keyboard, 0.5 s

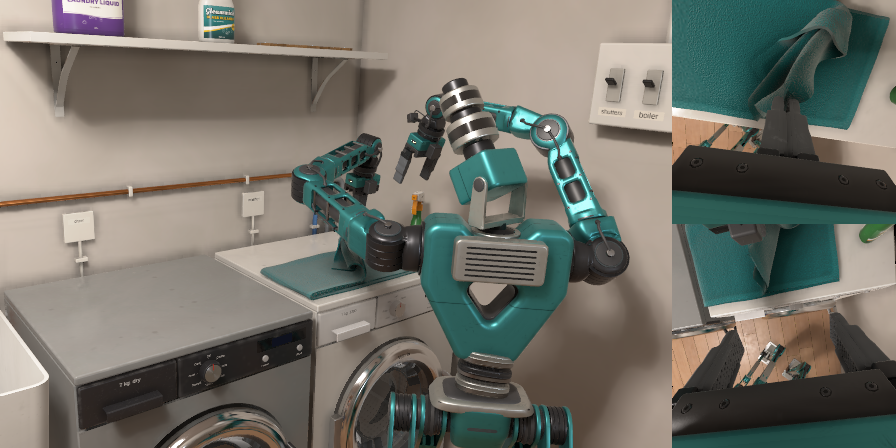R 220 292 1652, -24 93 29, 77 0 64, 94. L 82 433 1774, -10 99 13, 76 -1 65, 4. Camera 627, 1 26 97, 100 -4 0

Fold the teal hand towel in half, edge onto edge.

L> a89 r50 s53 i11 j10 x1
